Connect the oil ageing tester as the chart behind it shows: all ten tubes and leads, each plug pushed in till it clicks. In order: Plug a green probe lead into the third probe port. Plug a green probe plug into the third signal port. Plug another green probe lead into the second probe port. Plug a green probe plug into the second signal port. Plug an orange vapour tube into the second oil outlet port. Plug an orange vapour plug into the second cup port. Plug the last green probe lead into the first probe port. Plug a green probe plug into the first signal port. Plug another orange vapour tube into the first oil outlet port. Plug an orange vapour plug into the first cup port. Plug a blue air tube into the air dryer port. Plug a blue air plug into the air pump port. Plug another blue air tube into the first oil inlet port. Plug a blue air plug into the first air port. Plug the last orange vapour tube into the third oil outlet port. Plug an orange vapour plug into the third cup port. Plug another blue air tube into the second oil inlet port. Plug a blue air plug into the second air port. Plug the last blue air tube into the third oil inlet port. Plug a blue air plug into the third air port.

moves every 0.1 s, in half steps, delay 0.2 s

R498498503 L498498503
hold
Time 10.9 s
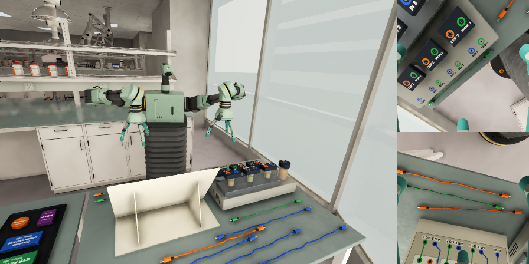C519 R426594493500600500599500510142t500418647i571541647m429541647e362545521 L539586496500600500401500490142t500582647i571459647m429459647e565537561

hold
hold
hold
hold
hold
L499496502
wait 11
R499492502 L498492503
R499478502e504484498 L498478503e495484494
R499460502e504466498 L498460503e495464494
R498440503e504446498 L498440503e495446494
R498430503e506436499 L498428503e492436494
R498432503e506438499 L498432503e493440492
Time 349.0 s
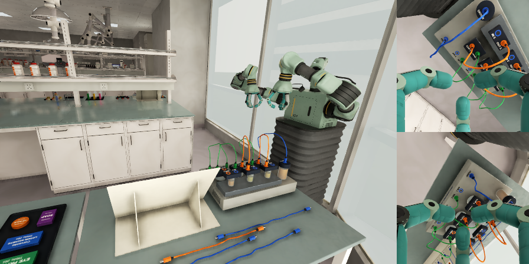C519 R599562560512597477543474413022t500481632i516510632m483510632e585529640 L615550498497600509529509405030t500523633i520489633m480489633e660520447

B506549527
B505538521
B504526514
hold
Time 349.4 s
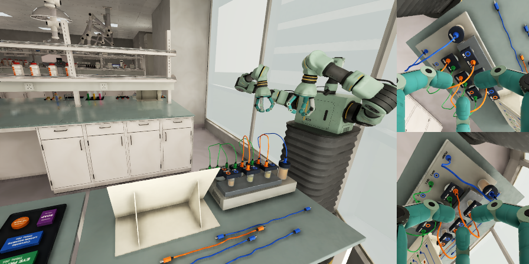C519 R607562533513597478550475417022t500481632i516510632m483510632e587529612 L628549473496600508535509407030t500523633i520489633m480489633e676520426

hold
hold
hold
hold
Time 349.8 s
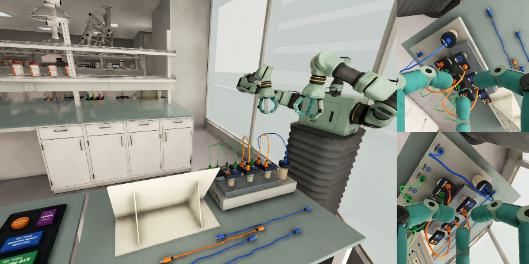C519 R607563531514597478550474418022t500481632i516510632m483510632e587530609 L629549471497600508536508407030t500523633i520489633m480489633e677520423

hold
hold
hold
hold
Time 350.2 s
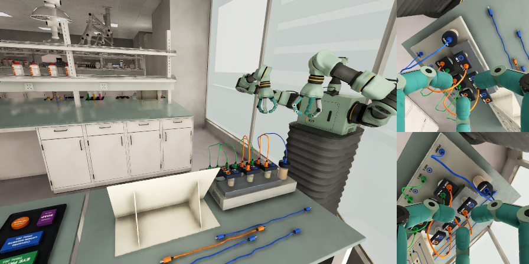C519 R608562530514597478550474418022t500481632i516510632m483510632e587529608 L630549470497600508537509407030t500523633i520489633m480489633e678520422

hold
B502504503
L503498500 B506515511
B512531522
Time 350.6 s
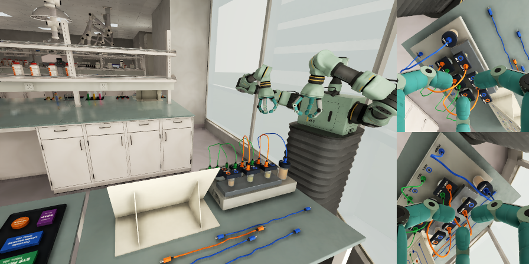C519 R607563531514597478550474418022t500481632i516510632m483510632e587529608 L629549471497600508537508407030t500523633i520489633m480489633e678520422

B516544531
B519551537
B518551536
B516543530
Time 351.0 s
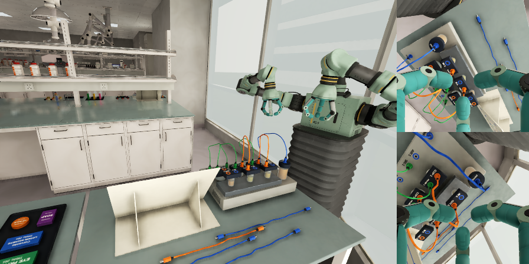C519 R612563506515597479557474422022t500481632i516510632m483510632e585529580 L638550448496600507544508410030t500523633i520489633m480489633e692521403

B511528520
hold
hold
hold
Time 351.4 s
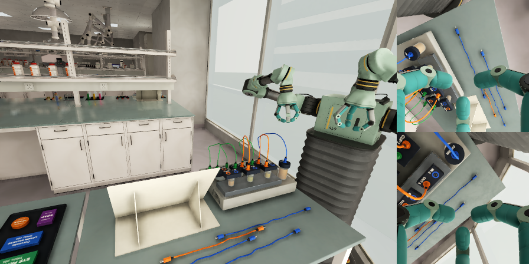C519 R618562485516597481562475425022t500481632i516510632m483510632e586530562 L649550428495600508549510413030t500523633i520489633m480489633e702520390

hold
hold
hold
hold
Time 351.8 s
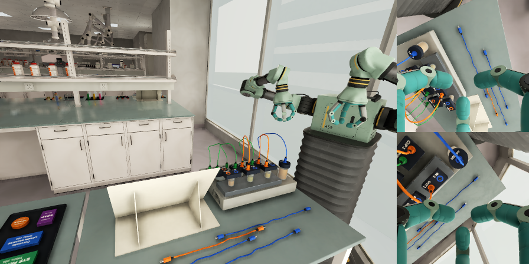C519 R616563490517596480561474425022t500481632i516510632m483510632e586529562 L646549433496600507549508413030t500523633i520489633m480489633e702520391

hold
hold
hold
hold
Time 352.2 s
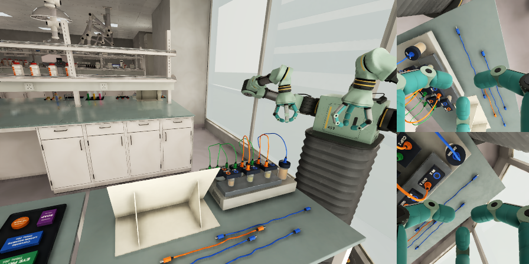C519 R617562488517597480561474425022t500481632i516510632m483510632e586529562 L647549431495600507549509413030t500523633i520489633m480489633e702520390

hold
hold
R502504484502502501500t500498500i502501500m499501500
R500512470502506501500
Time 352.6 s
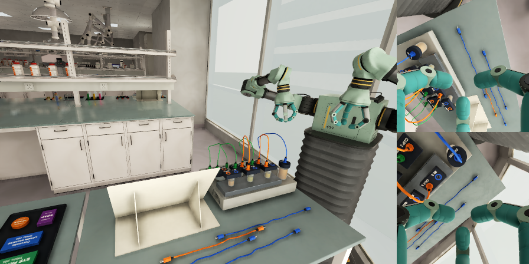C519 R617562488517597480561474425022t500481632i516510632m483510632e586529562 L647549431496600507549508413030t500523633i520489633m480489633e702520391

R495528441505512504500
R491544410506516505500
R488556387509520505500
R486562373508522506500
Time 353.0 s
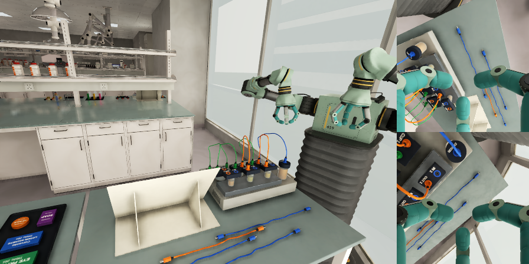C519 R616566481514597481558476422026t500479632i518511632m482510632e585530554 L647549431496600507549508413030t500523633i520489633m480489633e702520390

R487564369508524506500
R486564371508524506500
R488564372508524506500
R487566376508522506500
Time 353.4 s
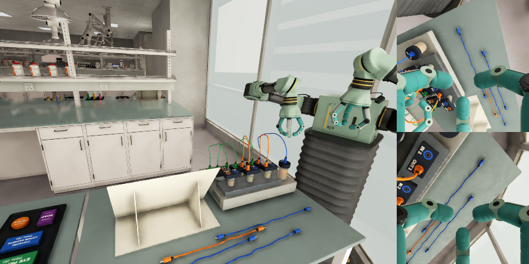C519 R613577460510598485548482414026t500479632i518511632m482510632e586533534 L647550431496600507549508413030t500523633i520489633m480489633e702520390

R487578392507520508500
R490592411504516505500
R495612438502510504500
R496628459
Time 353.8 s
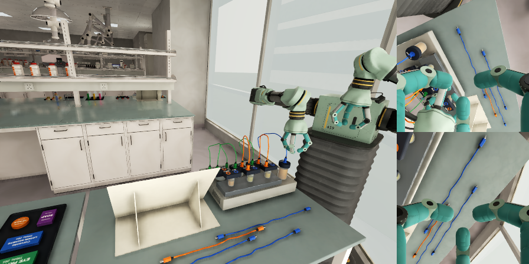C519 R611589441505599489538488408026t500479632i518511632m482510632e590537516 L647549431495600507549509413030t500523633i520489633m480489633e702520391

R497638475
R497642480
R499642482
R499642482
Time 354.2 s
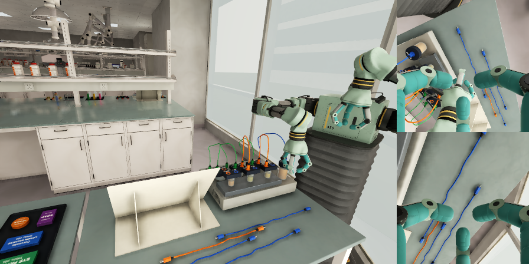C519 R610610435505599490537489408026t500479632i518511632m482510632e591551510 L647549431495600507549509413030t500523633i520489633m480489633e702520390

R500640480
R499632482
R498606486
R500576490
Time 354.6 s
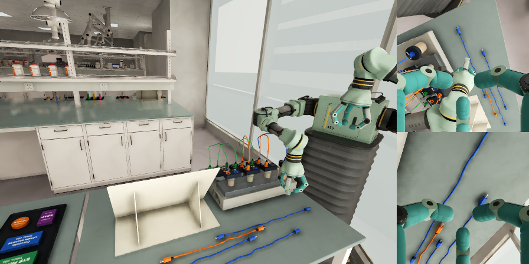C519 R609633432505599490537488408026t500479632i518511632m482510632e594566507 L647549431495600507549509413030t500523633i520489633m480489633e702520390

R501540496
hold
hold
hold
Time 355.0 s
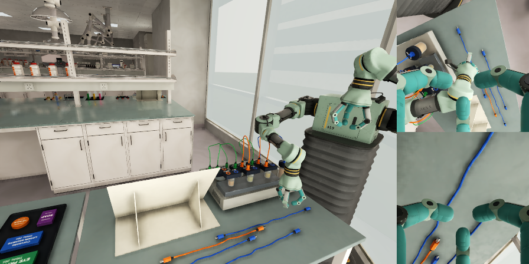C519 R609644430505599489537488408026t500479632i518511632m482510632e597572505 L647549431495600507549509413030t500523633i520489633m480489633e702520390

hold
hold
R500498503
R499496504
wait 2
R500496503
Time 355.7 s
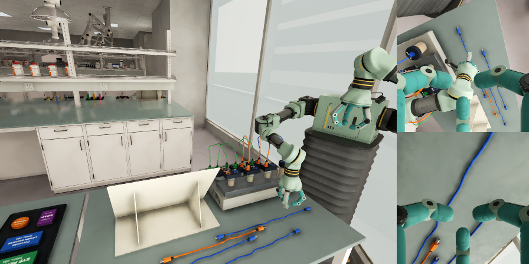C519 R609644430504599489537488408026t500479632i518511632m482510632e596572506 L647549431495600507549509413030t500523633i520489633m480489633e702520390

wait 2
Re500488493
Re499466489
Re499450482
Re500442480
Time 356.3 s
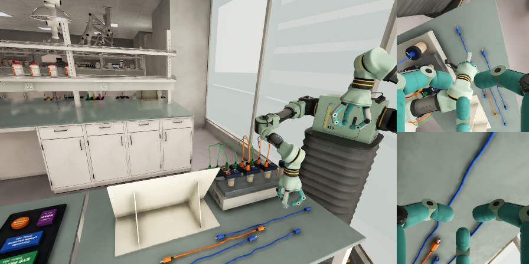C519 R609644430504599489537488408026t500479632i518511632m482510632e596571505 L647549431495600507549509413030t500523633i520489633m480489633e702520390

Re503440480
Re508436473
Re511438473
Re514440473
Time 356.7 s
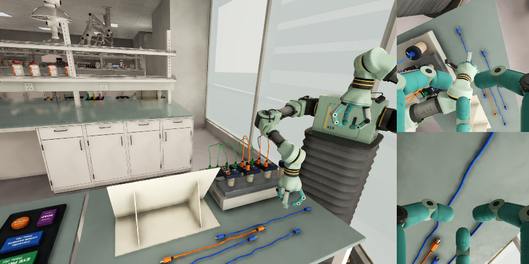C519 R609644430504599489537488408026t500479632i518511632m482510632e596561502 L647549431496600507549509413030t500523633i520489633m480489633e702520390

Re514452475
hold
hold
hold
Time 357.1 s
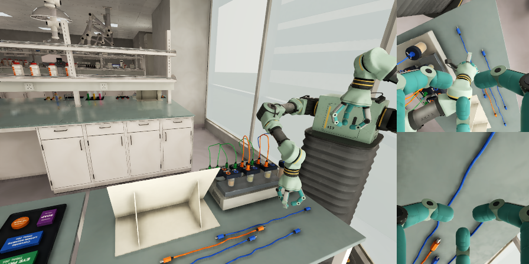C519 R609644430504599489537488408026t500479632i518511632m482510632e598552499 L647549431496600507549509413030t500523633i520489633m480489633e702520390

hold
hold
R502508501
R503522500500498500500
R505546496500496500500
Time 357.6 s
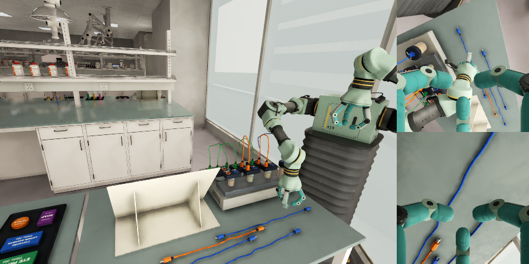C519 R609644430504599489537488408026t500479632i518511632m482510632e598551499 L647549431496600507549509413030t500523633i520489633m480489633e702520390

R505566496
R505576496500496500500
R504574498
R503560500
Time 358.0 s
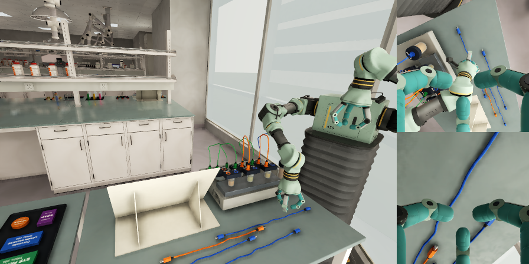C519 R609651429505599489538488408026t500479632i518511632m482510632e600558496 L647549431495600507549509413030t500523633i520489633m480489633e702520390

R503544502
R503528502
R502516504
hold
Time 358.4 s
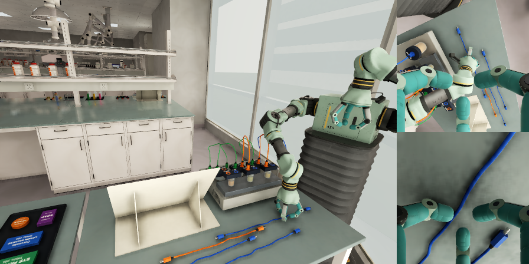C519 R610661429505599489539488409026t500479632i518511632m482510632e602565495 L647549431495600507549509413030t500523633i520489633m480489633e702520390

hold
Rt500499502
hold
Rt500498503
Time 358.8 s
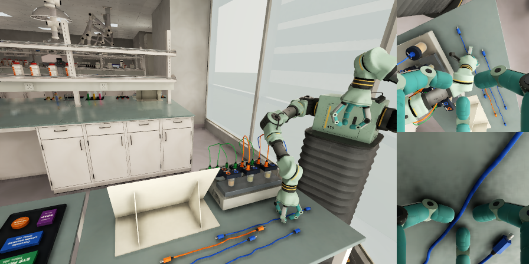C519 R610662429505599490539489409025t500480631i518511632m482510632e602566495 L647549431495600507549509413030t500523633i520489633m480489633e702520390

R502502501
R502504501502500501500t500503502i496498500m504498500
R503504500508500503500
R503506500514500505500t500503501i496497500m504498500
R504504498518500506500t500502501i496497500m504497500
R504502498517500508500i496497500m504497500
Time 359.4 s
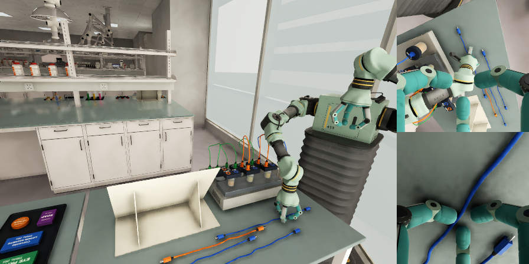C519 R609663429503600493539492408017t500484631i515509632m486509632e604566493 L647549431496600507549509413030t500523633i520489633m480489633e702520390

Rt500502502i496498501m504498501
Rt500503501i496498501m504498501
Rt500503501i496498501m504498501
Rt500504501i496498501m504498501
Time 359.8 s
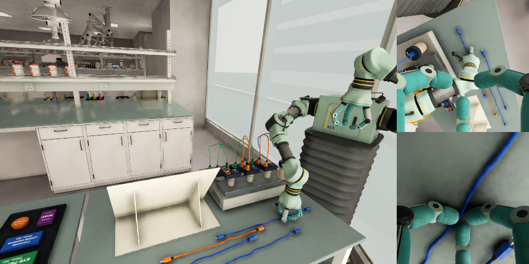C519 R610663428500600500539500408008t500487632i510505632m490505632e607566489 L647549431495600507549509413030t500523633i520489633m480489633e702520390

Rt500504501i496498501m504498501
Rt500504500i496498500m504498500
Rt500499500i495497500m505497500
Rt500501499i498499499m502499499
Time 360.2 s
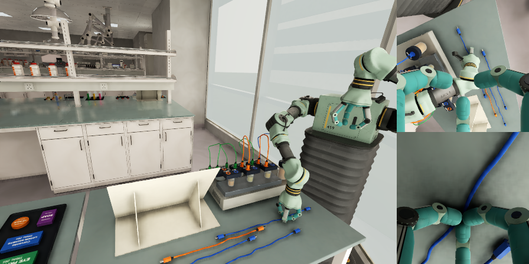C519 R610662428500600500539500408001t500490633i507504634m493504634e607565488 L647549431495600507549509413030t500523633i520489633m480489633e702520390

Rt500508495i490495492m510495492
Rt500515489i483491483m517491483
Rt500519486i478488477m522488477
Ri478488478
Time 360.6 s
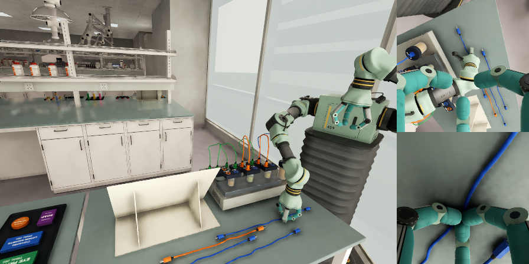C519 R610662428500600500539500408000t500490633i507503633m494503633e607565488 L647549431495600507549509413030t500523633i520489633m480489633e702520390

hold
hold
R502496504t500517486
R502484504
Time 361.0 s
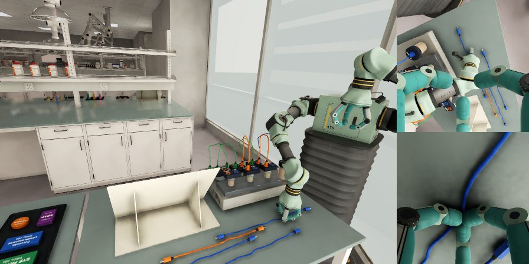C519 R610662429500600500539500408000t500491633i506503632m494503633e607565488 L647549431495600507549509413030t500523633i520489633m480489633e702520390

R502464504
R502438504
R502410504
R502388504
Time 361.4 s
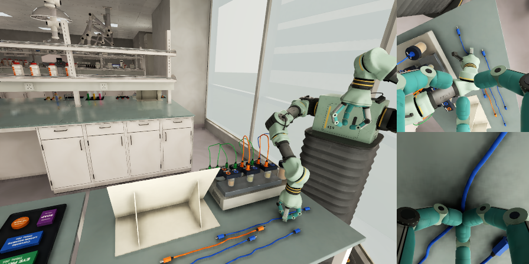C519 R610657429500600500539500408000t500491633i506503633m494503633e606562489 L647550431496600507549509413030t500523633i520489633m480489633e702520390

R502370504500496500500
R500358503500494500500
R500354503501490498500
R503352502501488498500
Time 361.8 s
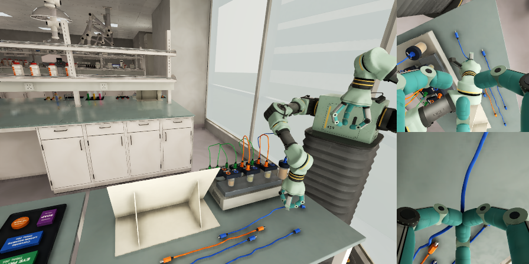C519 R610640429500600500540500409000t500491633i506503633m494503633e603548492 L647549431495600507549509413030t500523633i520489633m480489633e702520390

R502352504501486498500
R502352504500486500500
R500352503500486500500
R502352504500486500500
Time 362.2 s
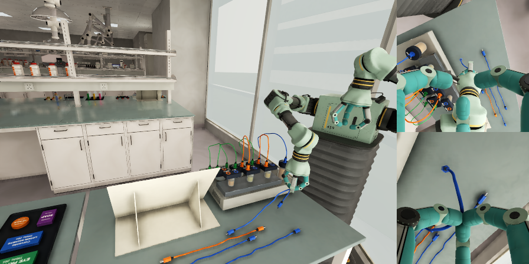C519 R610614429500600500548500412000t500491633i506503633m494503633e603532495 L647549431496600507549509413030t500523633i520489633m480489633e702520390

R503354502500486500500
R503356502500486500500
R502370501
R500386503500492500500
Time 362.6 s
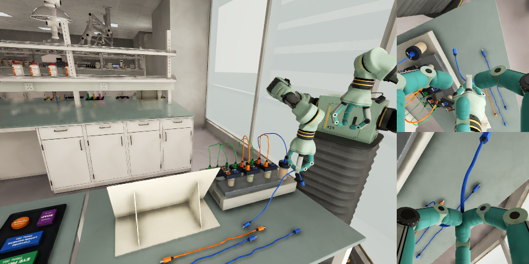C519 R610591429500600500554500416000t500491633i506503633m494503633e606518498 L647549431495600507549509413030t500523633i520489633m480489633e702520390

R502418504
R502446504
R502472504
hold
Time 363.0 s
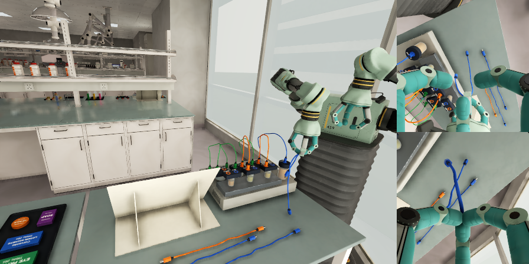C519 R610578429500600499557500418000t500491633i506503633m494503633e609510500 L647549431495600507549509413030t500523633i520489633m480489633e702520390

hold
R500498503
hold
hold
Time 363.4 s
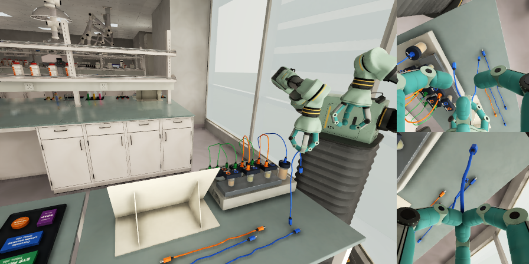C519 R610577429500600500556500417000t500491633i506503633m494503633e610510500 L647550431496600507549509413030t500523633i520489633m480489633e702520390

hold
hold
R502500504
hold
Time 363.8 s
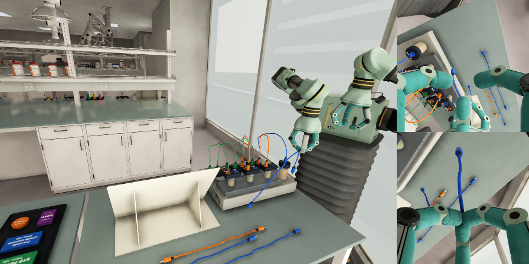C519 R610577429500600500556500417000t500491633i506503633m494503633e610510500 L647549431495600507549509413030t500523633i520489633m480489633e702520390

hold
hold
hold
hold
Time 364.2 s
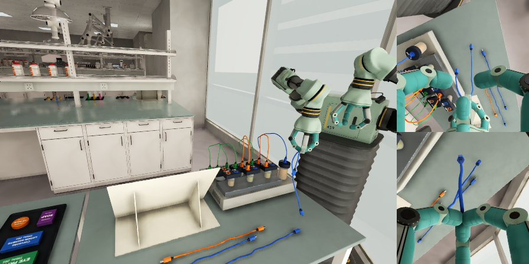C519 R610577429500600500556500417000t500491633i506503633m494503633e610510500 L647549431495600507549509413030t500523633i520489633m480489633e702520390

hold
hold
hold
hold
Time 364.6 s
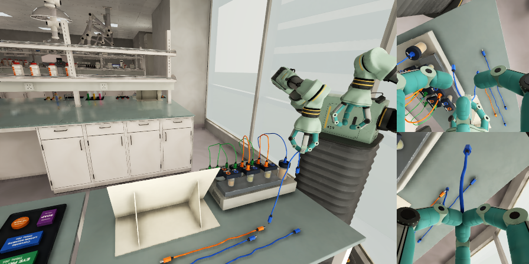C519 R610577429500600500556500417000t500491633i506503633m494503633e610510500 L647549431495600507549509413030t500523633i520489633m480489633e702520390

hold
hold
hold
hold
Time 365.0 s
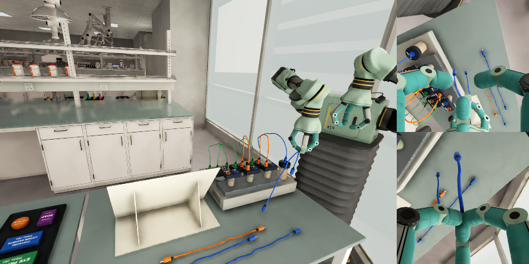C519 R610577429500600500556500417000t500491633i506503633m494503633e610510500 L647549431495600507549509413030t500523633i520489633m480489633e702520390

hold
hold
hold
hold
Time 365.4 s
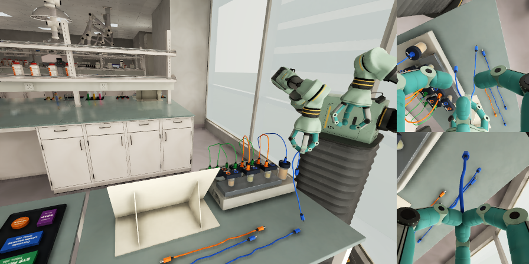C519 R610577429500600500556500417000t500491633i506503633m494503633e610510500 L647549431495600507549509413030t500523633i520489633m480489633e702520390

hold
hold
hold
R505484504500498500500 L503502502503496502500t500505500i505497500m495497500
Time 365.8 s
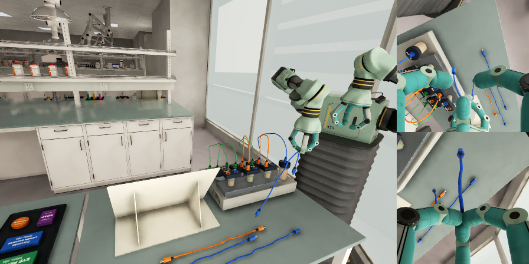C519 R610577429500600500556500417000t500491633i506503633m494503633e610510500 L647549431495600507549509413030t500523633i520489633m480489633e702520390

R508470506 L506508499505492506500
R514458508498494496500 L509518495511484511500
R521450509495494494500 L512524491516478515500
R527432511493490492500e509470517 L514532488519472517500
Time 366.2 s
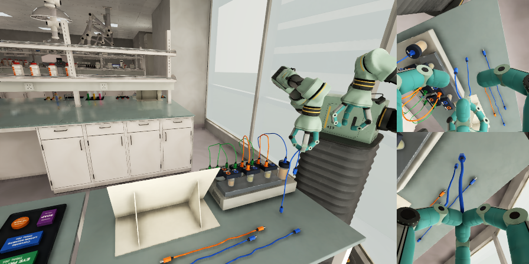C519 R611574429500600500558499418000t500491633i506503633m494503633e610508500 L647551430493599509552512415039t500528633i524486633m476486633e703523389

R536410512490488490500e515460524 L514536488523470520500
R543384516489484489500 L517538488523468523500
R553370520487482485500 L517538488523468523500
R560362524485478483500 L517538488523468523500
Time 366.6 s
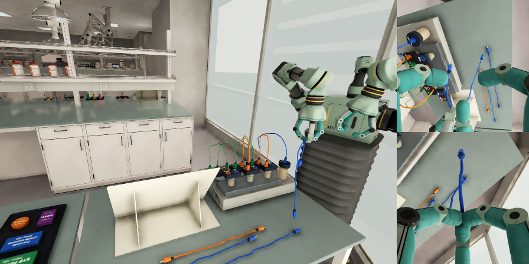C519 R615562430506600495562493422000t500491633i506503633m494503633e612502505 L649556428480596519562527427040t500528633i524486633m475486633e709537382

R566362526482476481500 L516538489524468521500
R573366526480474480500 L514538488523468520500
R578370527480474480500 L513536490521470519500
R579370528482474481500 L510530493518476516500
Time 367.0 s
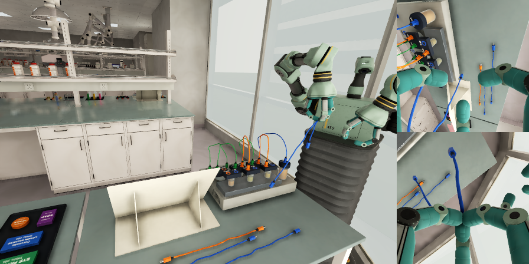C519 R626540433516598487570479432000t500491633i506504633m494503633e615493511 L651563426464590526570544443041t500528633i524486633m475486633e717552378

R575368527483476482500 L508520496513482513500
R569368525487480485500 L506510499
R563374523488482486500
R555396520491486488500
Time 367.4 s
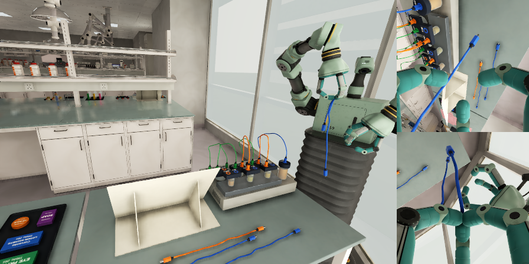C519 R640516437529594481576465445000t500491633i506504633m494503633e620487515 L652567425454584528572554456041t500528633i524486633m475486633e723562377

R547420518492488491500
R538446516495492494500
R530464513496494495500
R523476510
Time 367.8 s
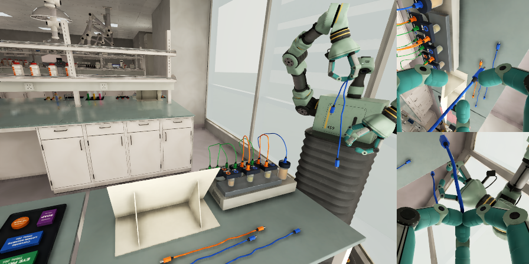C519 R646504439534591479578460452000t500491633i506504633m494503633e626482515 L653567425454584528572554456041t500528633i524486633m475486633e723563377

R515482507
R508488506
hold
hold
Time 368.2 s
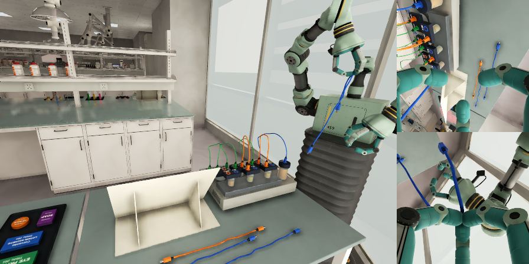C519 R649501440536591479578458453000t500491633i506504633m494503633e628481514 L652567425454584528572554456041t500528633i524486633m475486633e723563377

hold
hold
hold
R501498506 L498498506
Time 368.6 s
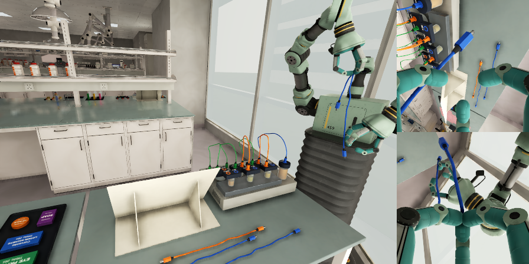C519 R649501440536591479578458453000t500491633i506504633m494503633e628481514 L652567425454584528572554456041t500528633i524486633m475486633e723563377

L497498508
hold
hold
hold
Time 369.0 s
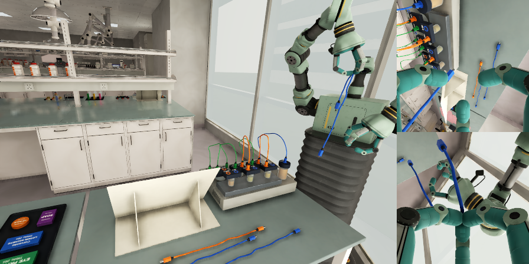C519 R649501440536591479578458453000t500491633i506504633m494503633e628481515 L652567425454584528572554456041t500528633i524486633m475486633e722563377

hold
hold
hold
hold
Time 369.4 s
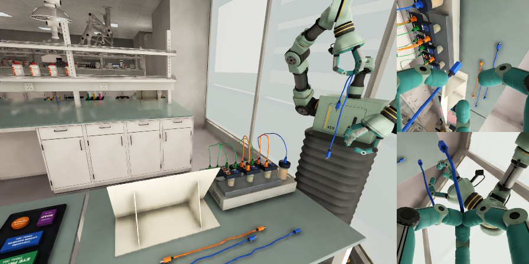C519 R649501440536591479578458453000t500491633i506504633m494503633e628481515 L652567425454584528572554456041t500528633i524486633m475486633e722563377

hold
hold
hold
hold
